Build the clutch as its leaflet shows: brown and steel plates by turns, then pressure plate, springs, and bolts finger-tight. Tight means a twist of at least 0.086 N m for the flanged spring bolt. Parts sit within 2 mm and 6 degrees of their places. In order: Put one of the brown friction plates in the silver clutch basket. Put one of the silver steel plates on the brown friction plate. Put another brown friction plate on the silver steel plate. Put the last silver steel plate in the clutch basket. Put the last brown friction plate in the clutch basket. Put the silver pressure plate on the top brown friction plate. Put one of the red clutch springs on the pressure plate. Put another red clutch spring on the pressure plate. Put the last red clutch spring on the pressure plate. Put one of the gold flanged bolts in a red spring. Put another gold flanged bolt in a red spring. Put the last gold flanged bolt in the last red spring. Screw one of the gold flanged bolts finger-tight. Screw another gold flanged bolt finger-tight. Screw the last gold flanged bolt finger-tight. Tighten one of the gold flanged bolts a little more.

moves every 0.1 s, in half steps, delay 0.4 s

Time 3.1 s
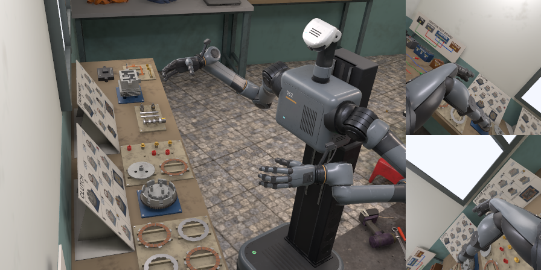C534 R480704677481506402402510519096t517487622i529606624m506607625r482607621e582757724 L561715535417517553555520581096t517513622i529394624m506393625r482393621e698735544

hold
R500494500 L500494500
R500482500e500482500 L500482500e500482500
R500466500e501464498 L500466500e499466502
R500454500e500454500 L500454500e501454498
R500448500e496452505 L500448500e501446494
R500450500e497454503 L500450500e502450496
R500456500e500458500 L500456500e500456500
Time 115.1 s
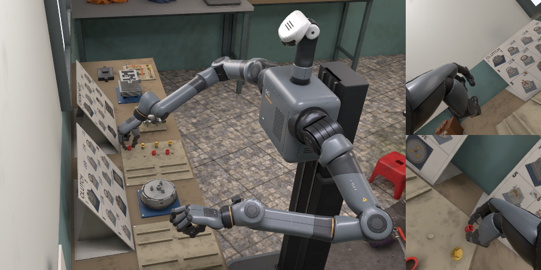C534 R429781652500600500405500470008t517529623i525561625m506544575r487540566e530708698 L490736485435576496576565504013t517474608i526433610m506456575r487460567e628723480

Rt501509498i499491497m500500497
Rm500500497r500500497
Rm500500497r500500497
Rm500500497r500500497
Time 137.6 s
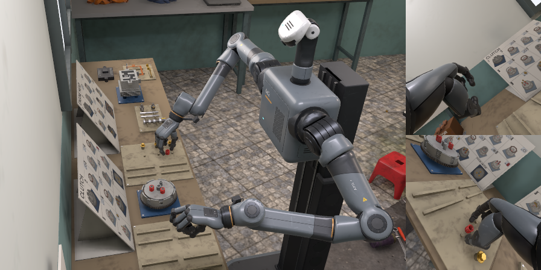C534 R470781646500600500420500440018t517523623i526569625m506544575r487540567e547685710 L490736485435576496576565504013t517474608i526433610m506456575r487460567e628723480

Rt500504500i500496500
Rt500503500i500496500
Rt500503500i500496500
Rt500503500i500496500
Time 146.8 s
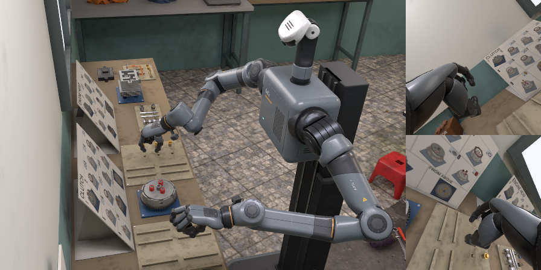C534 R455759620492598519401490511018t516522624i526570625m506543575r487540566e523720688 L490737485435576496575565504013t517474608i526433610m506456575r487460567e628723480

R479524570508496505500
R485522549506498503500
R491518527
R495512512
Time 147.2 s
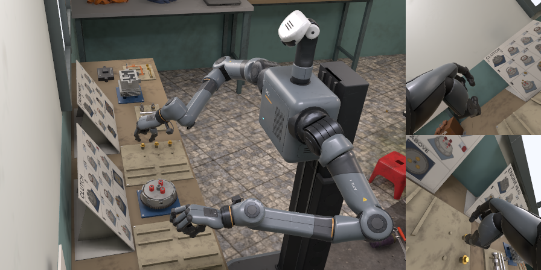C534 R448763641488595528401486506018t516522624i526570625m506543575r487540566e532709700 L490736485435576496575565504013t517474608i526433610m506456575r487460567e628723480

hold
hold
hold
R500506500
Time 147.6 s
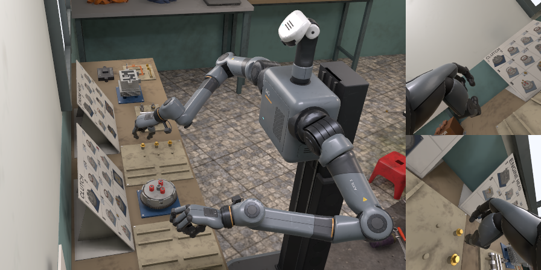C534 R444769653486594532401484503018t516522624i526570625m506543575r487540566e535706703 L490736485435576496576565504013t517474608i526433610m506456575r487460567e628723480

R500514502
R498524502500502500500
R498530502
R500530500
R500526502
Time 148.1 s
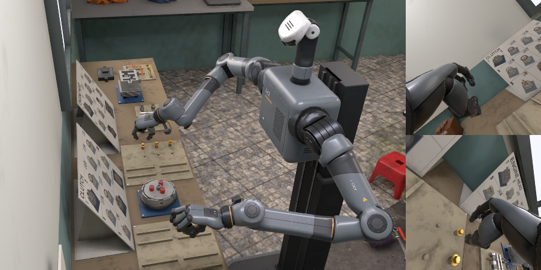C534 R444770654486594532401484503018t516522624i526570625m506543575r487540566e535706703 L490736485435576496575565504013t517474608i526433610m506456575r487460567e628723480

R500516500
R500508500
hold
hold
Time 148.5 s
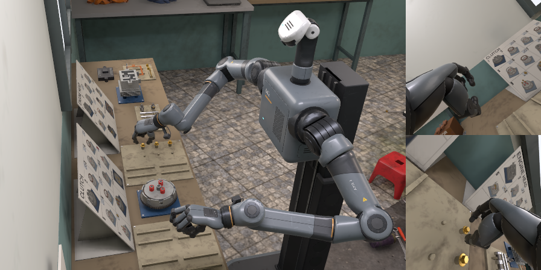C534 R444775654486594532401484504018t516522624i526570625m506543575r487540566e535710701 L490737485435576496576565504013t517474608i526433610m506456575r487460567e628723480

Rt501505500i500497500
Rt500508500i499495500
hold
Rt500506500i500495500
Rt500505500i499495500
